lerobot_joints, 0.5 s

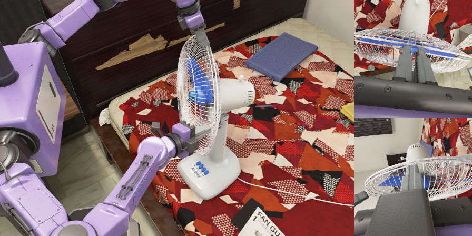R joints 96 58 69 121 -5 32 -18, 580 -86 555, 78 55 -30, -15 -30 -94, 0. L joints 113 30 91 75 53 115 9, 620 157 707, 32 2 -95, 5 -100 0, 11. Torso joints 835. Base. Camera 453 -767 1361, 4 68 -73, 99 -13 -6
{"right_j1.pos": 96.4, "right_j2.pos": 57.7, "right_j3.pos": 68.7, "right_j4.pos": 121.3, "right_j5.pos": -5.1, "right_j6.pos": 31.9, "right_j7.pos": -17.7, "right_grip.pos": 0, "left_j1.pos": 112.6, "left_j2.pos": 30.2, "left_j3.pos": 90.6, "left_j4.pos": 74.9, "left_j5.pos": 53.5, "left_j6.pos": 115.4, "left_j7.pos": 8.8, "left_grip.pos": 12, "t1.pos": 835.4, "forward.pos": 0.0, "left.pos": 0.0, "turn_left.pos": 0.0}

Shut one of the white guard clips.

{"right_j1.pos": 96.3, "right_j2.pos": 55.9, "right_j3.pos": 68.7, "right_j4.pos": 121.3, "right_j5.pos": -8.2, "right_j6.pos": 37.3, "right_j7.pos": -19.1, "right_grip.pos": 1, "left_j1.pos": 112.8, "left_j2.pos": 29.6, "left_j3.pos": 90.4, "left_j4.pos": 73.6, "left_j5.pos": 53.7, "left_j6.pos": 115.7, "left_j7.pos": 8.0, "left_grip.pos": 0, "t1.pos": 835.6, "forward.pos": 0.0, "left.pos": 0.0, "turn_left.pos": 0.0}
